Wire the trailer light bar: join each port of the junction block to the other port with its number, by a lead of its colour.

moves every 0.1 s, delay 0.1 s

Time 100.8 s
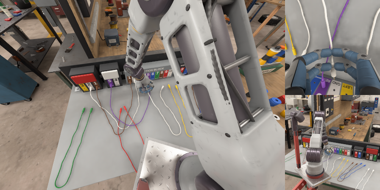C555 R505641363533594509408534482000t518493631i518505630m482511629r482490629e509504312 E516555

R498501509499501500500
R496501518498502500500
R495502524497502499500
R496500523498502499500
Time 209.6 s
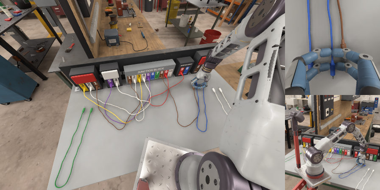C555 R605650379495599484403499523000t519492631i518506629m482513630r482486630e583522327 E516555

Rt500501498i500501500m500498499r500502499
Ri500500499m500497499r500503499
Rt500502498i500498500m500496499r500504499
Ri500498501m500496499
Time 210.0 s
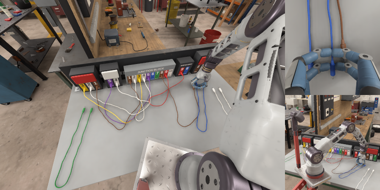C555 R605650379495599484403499523000t519492630i518505628m482512630r482487630e583523327 E516555

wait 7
R500505499
R500504499
Rt500501499i500499500
hold
hold
R500500499
R500497499
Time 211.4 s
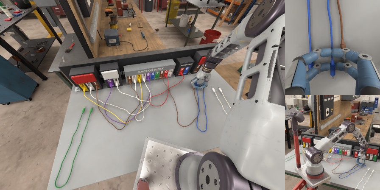C555 R605650379495598483403499523000t519492631i518505629m482512630r482487630e583522327 E516555

R500494499
R500492500
R500494500t500502499
hold
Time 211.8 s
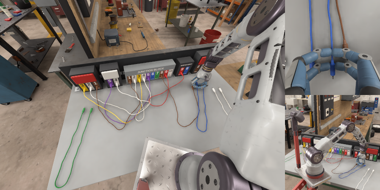C555 R605648378496599483403500522000t519492631i518506629m482512630r482487630e583521326 E516555

hold
R501502509504500499500
R502504517508500498500
R502506521511500497500
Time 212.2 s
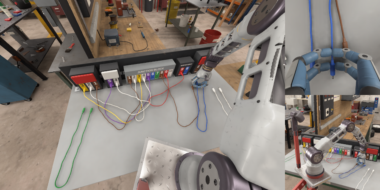C555 R605648380497599487403500522000t519493631i518506629m482512630r482487630e583520326 E516555

R502507519511500497500
R502507515509500498500
R502507510506500498500
R501504505504500499500t500505497i500494497m500492496r500508496
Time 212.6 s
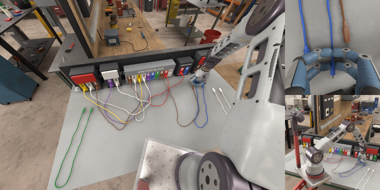C555 R606650388500600500403500522000t519493630i518506629m482512630r482487630e582521326 E516555

R500503502t500511492i500484489m500482488r500518488
Rt499517487i500475481m500474480r500527480
Rt499517487i500476481m500474480r500527480
Rr500526481
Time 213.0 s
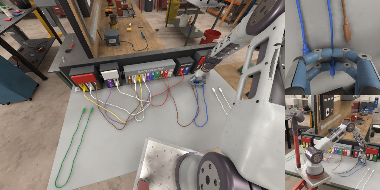C555 R606651389500600502403500522000t518494629i518504628m482510629r482489629e582521326 E516555

Rt500517487
hold
R500500500
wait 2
Ri500475480m500474480
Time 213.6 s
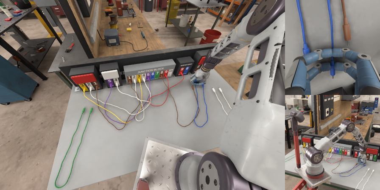C555 R606650388501600502403500522000t518495629i518504629m482510629r482489629e582521326 E516555

R500500500
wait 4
Rt501514489i500479483m500477483r500523484
Rt500504496i500492493m500488493r500512493
Rt500492501i500508500m500502500r500498500
Rt500489502i500513502m500506501r500494501
Ri500513503m500507501r500494501
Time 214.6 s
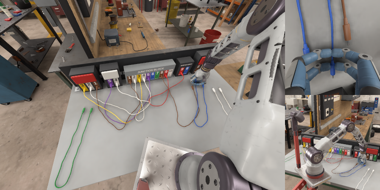C555 R606650388501600502403500522005t518488630i518510629m482513630r482487630e582521326 E516555

Ri500508502m500506501r500495501
Rm500502500r500498500
hold
Rm500499500r500501500
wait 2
R500503501i500499500
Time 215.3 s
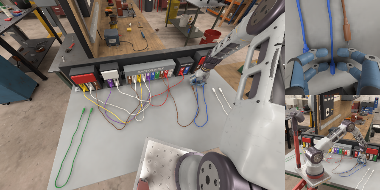C555 R606650388501600503403500522018t519483631i518517631m482517631r482483630e582521326 E516555

R500506503
R500508504
R501509504t500499501
R501510504i500501502r500499501
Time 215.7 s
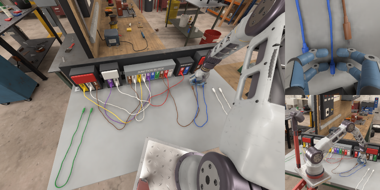C555 R607651390501600502403500522015t519484629i518516629m482516630r482484630e583522327 E516555

R501510504t500498502i500502502
R500510503t500497503i500502503
Ri500503503m500502502r500498502
Rt500496504i500504504m500502503r500498503
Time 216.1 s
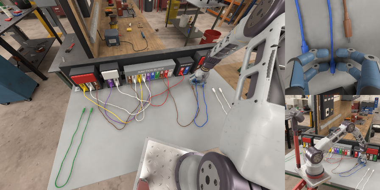C555 R607651390501600503403500523014t519485629i518515629m482515629r482484629e583522327 E516555

Rm500503503r500497503
Rt500496505i500505505
R499507498t500495505r500497503
R498501493i500506505m500504503
R498499491i500506505m500504503r500497503
Rt499495504i500505504
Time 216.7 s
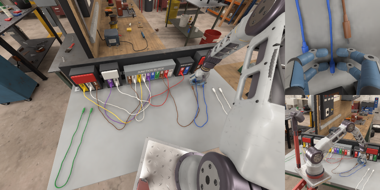C555 R606650388501600502403500522020t519482632i518518632m482519632r482482632e582520326 E516555

Rm500499499r500501499
Rt500498501i500503501m500498498
Ri500502501
Rt500499500i500502500r500501499
Ri500501500
Rt500502499i500497499m500498499r500502499
Rt500505499i500494499m500495500r500505500
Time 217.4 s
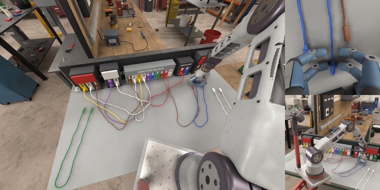C555 R606650388501600502403500522021t518481632i518519632m482517631r482483631e582520326 E516555

Rt500506499i500493499r500505500
Ri500494499m500495500r500505500
Rt500503500i500495500m500495500r500505500
Rt500503500i500495500m500500499r500500499
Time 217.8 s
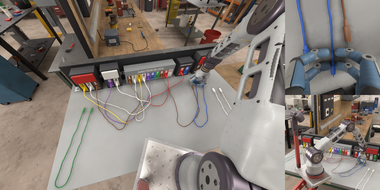C555 R606651388501600502403500522008t518487631i518511631m482513631r482488631e582520326 E516555

Rt500503500i500495500
Rt500504500i500495500
Rt500504500i500495500
Rt500504500i500495500
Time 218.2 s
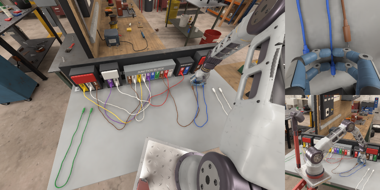C555 R606650388501600502403500522001t518490631i518507631m482514630r482487630e582520326 E516555

Rt500505499i500494499
Rt500503497i500494496m500495498r500505498
Rt500511492i500483488m500484491r500516491
Rt500517486i500474478m500475483r500525483
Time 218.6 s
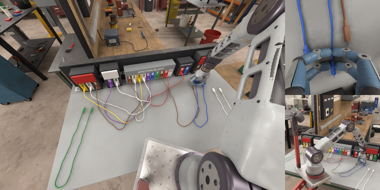C555 R606650388500600502403500522000t518492631i518506631m482511629r482489630e582520326 E516555

Rt500519485i500472476m500474481r500526480
hold
hold
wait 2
Rt501518486
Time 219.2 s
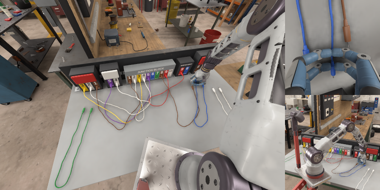C555 R606651388501600502403500522000t518493630i518505630m482511629r482490629e582520326 E516555

hold
hold
R500496499r500526481
R500490499
R500482498
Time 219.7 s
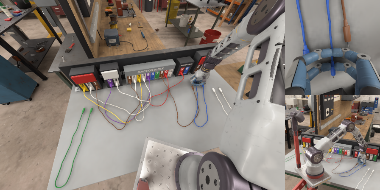C555 R606650388501600502403500522000t518493630i518505630m482511629r482490629e582519325 E516555

R499477498500499500500
R499471497500496502500
R498466496500491504500
R495461494500487506500
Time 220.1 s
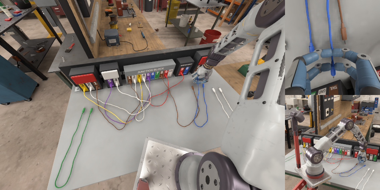C555 R606641387500600503402499520000t518493630i518505630m482511629r482490629e581514322 E516555

R489459493500485506500
R479476494500484507500
R471501496500484507500
R475523499500485507500
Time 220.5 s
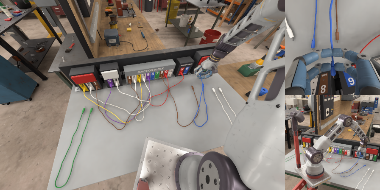C555 R599628384490599502401490498000t518493630i518505630m482511629r482490629e579506317 E516555

R485531501500487506500
R493530502500491504500
R497524502500495502500
R499513501501498501500
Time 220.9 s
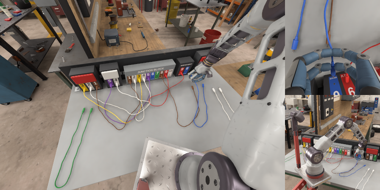C555 R593639384483599499403483482000t518494629i518504630m482511629r482490629e580513322 E516555

hold
hold
R500500500
hold
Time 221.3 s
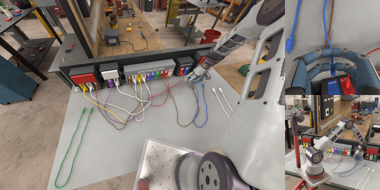C555 R593641384482598500403483481000t518494629i518504630m482511629r482490629e580514322 E516555

hold
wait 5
R498500510499500500500
R497501520
R495502526499500500500
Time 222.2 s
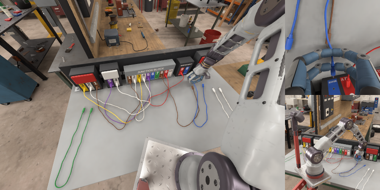C555 R593641387482598499403483481000t518494629i518504630m482511629r482490629e580514323 E516555

R496501524499500500500
R496500521
R497500516
R497500510
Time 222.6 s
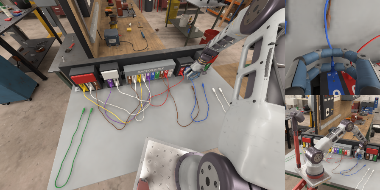C555 R591641396482598498403482481000t519494629i518504630m482511629r482490629e578522328 E516555

R498500507
R499500506
R500500505
R499500505
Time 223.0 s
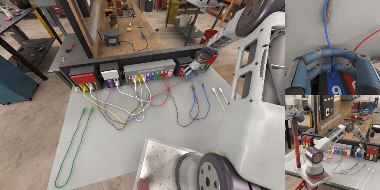C555 R590641399482598498403482481000t519494629i518504630m482511629r482490629e578523329 E516555

R499500505
hold
R500500502
hold
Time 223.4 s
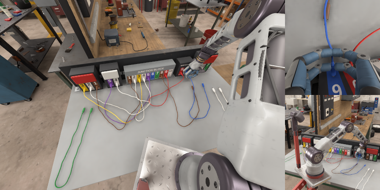C555 R590641400482598498403482481000t519494630i518505630m482511629r482490629e578524330 E516555

hold
Rm500474481
R499500503t500518486
R499500506
R498499508i500472476
R498499509
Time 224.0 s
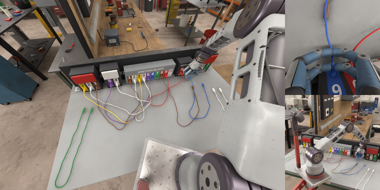C555 R590642401482598498403482481000t519494630i518505631m482511629r482490629e578525330 E516555

R498499510
R498500509
hold
hold
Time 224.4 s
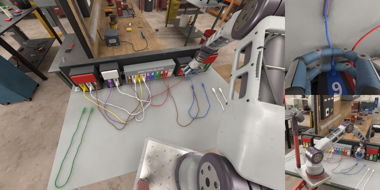C555 R589641402482598498404482481000t519494630i518505631m482511629r482490629e578526331 E516555

R499500505
R500500501
R500500499
R500500498
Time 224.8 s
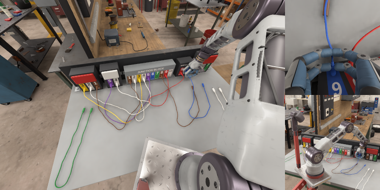C555 R590641401482598498403482481000t519494630i518505631m482511629r482490629e578525330 E516555

R500500498
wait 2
R500501499t500515488i500475479m500477484r500523484
R500501500t500505494i500489490m500488493r500512493
R500500500t500492499i500508498m500503500r500497500
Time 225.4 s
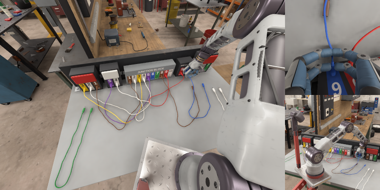C555 R590641401482598498403482481000t519493630i518505631m482511629r482490629e578525330 E516555

R500499499t500489501i500514500m500508502r500491502
R501497499t500488502i500516501m500509502r500490502
R502494498t500493502i500511502m500508502
R503491498t500498500i500504500m500503500r500497500
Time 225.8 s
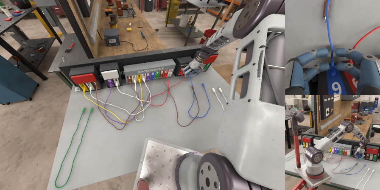C555 R590640401482598498403482481021t519481631i518518630m482518631r482481631e578524330 E516555

R504489496
R507488495i500499500m500499500r500501500
R511487493499501499500t500501500
R516488492500502498500
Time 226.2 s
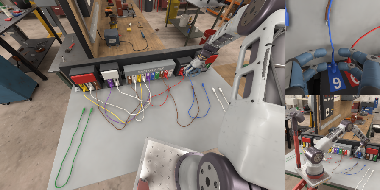C555 R592636399482598498403482481024t519480631i518520630m482520631r482480631e579520327 E516555

R519491490500504497500
R523494488500507496500
R527497486500509495500
R530500485501510494500
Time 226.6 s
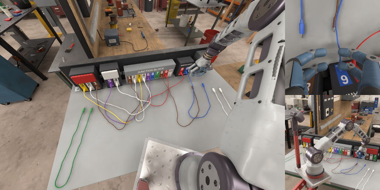C555 R601633395487599499402487488022t519481631i518520631m482519631r482481631e582516323 E516555

R532503485501510494500
R531505486500511494500
R529505487500510494500
R524504489500508494500
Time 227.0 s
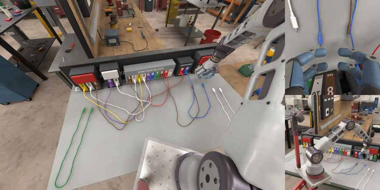C555 R614634389495600501400495503022t519481631i518519631m482519631r482481631e586514320 E516555

R518503491500506496500
R510502495500504497500
hold
hold
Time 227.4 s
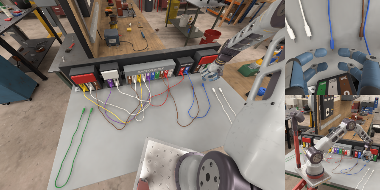C555 R620635386500600502401500510022t519481631i518519631m482519631r482481631e588514319 E516555

hold
R499506493500499500500
R498511485500498500500
R498515480500497501500
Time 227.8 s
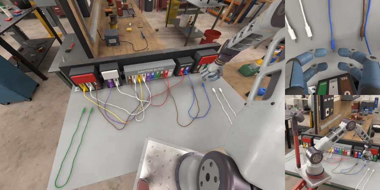C555 R620636384501600502400500510022t519481631i518519631m482519631r482481631e588513319 E516555

R498515481
R499517484500498500500
R499517489500498500500
R499517494
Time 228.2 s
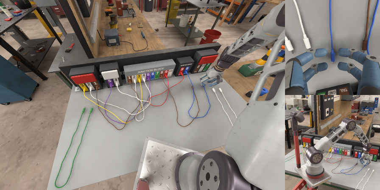C555 R619643377500600502400500506022t519481631i518519631m482519631r482481631e589514318 E516555

R499516496500499500500
R499514498
R500512500
R501508501
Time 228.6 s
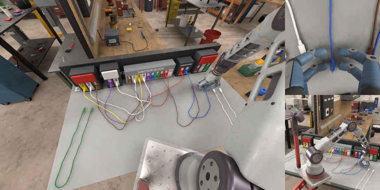C555 R619649376500600502400500505022t519481631i518519631m482519631r482481631e590516319 E516555

R500506500
hold
hold
Rt500501500i500498500m500498500r500502500
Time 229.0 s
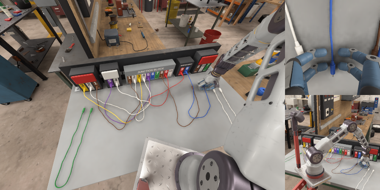C555 R619651376500600502400500505022t519481630i518519630m482519631r482481631e591518320 E516555

Rt500504500i500495500m500495500r500505500
Rm500495500
Rt500504500i500495500m500495500r500505500
Ri500495500m500495500r500505500
R500502500t500503500m500495500r500505500
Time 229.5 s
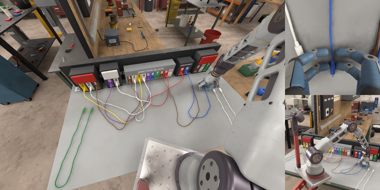C555 R619651376500600502400500505012t519486630i518514630m482514631r482486631e591518320 E516555

Ri500496500m500498500r500501500
Rt500503501i500496501m500501500r500499500
R500502499500500500500t500504501i500496501
Ri500495500
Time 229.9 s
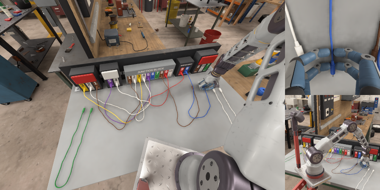C555 R619651376500600502400500505004t519489630i518509630m482513631r482487631e591518320 E516555

Rt500504500i500495500
Rt500504500i500495500m500499500
Ri500495500
Rt500503498i500494497m500494497r500506497
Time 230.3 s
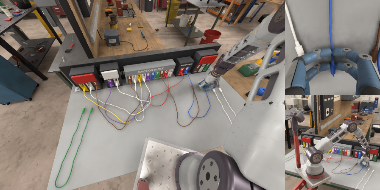C555 R619651376500600502400500505000t519492631i518507631m482513631r482486631e591517320 E516555

Rt500510492i500483488m500483490r500517490
Rt500517487i500474479m500475482r500526482
R499501500t500518486i500473477m500474480r500527480
R498496499
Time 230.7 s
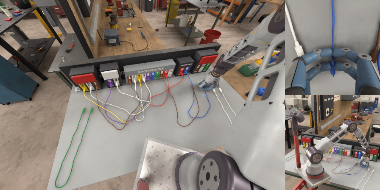C555 R619651376500600502400500505000t519493629i518505630m482510629r482489629e591518320 E516555

R497489498
R496480497i500473478
R495473496500500501500
R493467494500499502500
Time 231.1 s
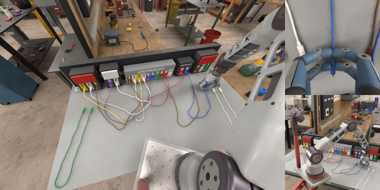C555 R618645375500600502400500505000t519493629i518505630m482510629r482489629e589512317 E516555

R491462494500498503500
R484458492500497504500
R475457489499497504500
R463463486499497504500
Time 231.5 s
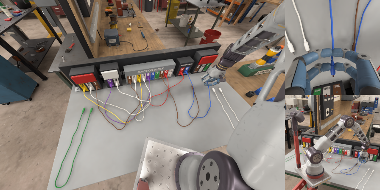C555 R612630372496600502400496502000t519493629i518505630m482510629r482489629e583501309 E516555

R454472485500497505500
R448484484500496505500
R445493484499496505500
R443499484499497505500
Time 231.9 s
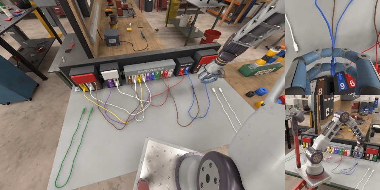C555 R596620367491600502400491498000t519493629i518505630m482510629r482489629e576492304 E516555

R444501484499497506500
R444502484500497506500
R444505484500497505500
R444507483500497505500
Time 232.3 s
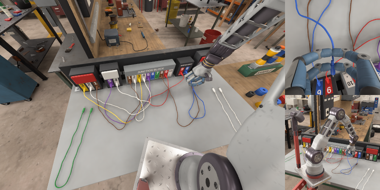C555 R570621359483598500402483493000t519493629i518505630m482510629r482489629e564487300 E516555

R445509483499496505500
R445510483499496505500
R445513485500497505500
R446516490500497505500
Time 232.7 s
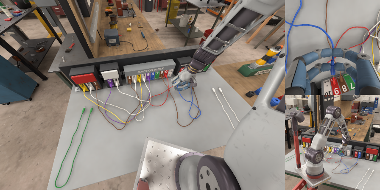C555 R547624352477597498403477488000t519493629i518505630m482510629r482489629e554486301 E516555

R448520498500497505500
R455524513499497505500
R464526526499497505500
R476524534500497505500
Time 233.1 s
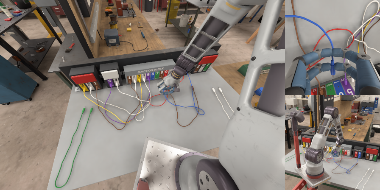C555 R527633353471596497406471484000t519493629i518505630m482510629r482489629e546493311 E516555

R486519533501498504500
R493514528501499503500
R495510521500499502500
R498505512
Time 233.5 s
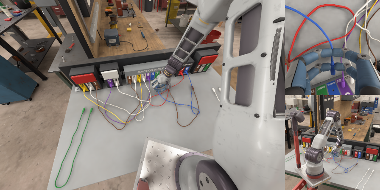C555 R521640365466594496408466482000t519493629i518505630m482510629r482489629e545502320 E516555

hold
hold
hold
R498500510
